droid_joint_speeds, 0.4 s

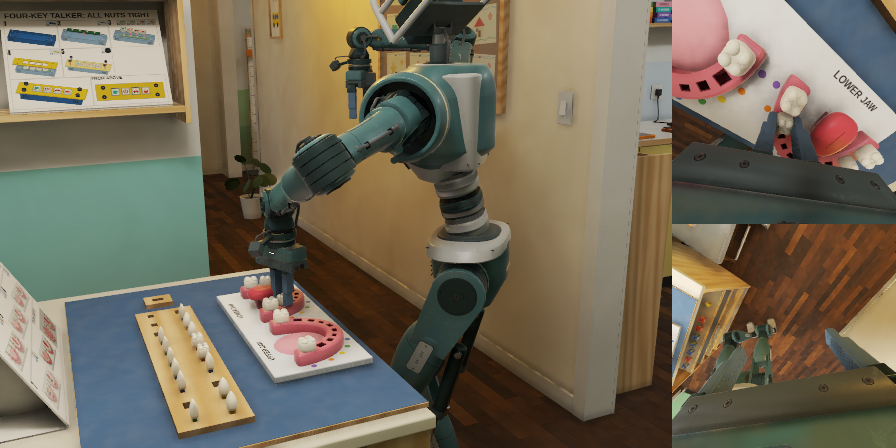R joints -5 116 23 119 -60 92 -144, 335 -345 1165, 0 0 -100, 0 -100 0, 110. L joints 43 82 -78 128 -117 68 -61, 281 329 843, 0 -1 -100, 93 -38 0, 21. Torso joints 440. Base. Camera -327 1579 1371, 35 -90 -26, -93 -36 -2

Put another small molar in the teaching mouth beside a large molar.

[0.00, 0.00, 0.00, 0.00, 0.00, 0.00, 0.00, 0.00, 0.01, 0.01, 0.01, 0.02, 0.02, 0.02, 0.00, 0.67, 0.000, 0.000, 0.000, 0.000]
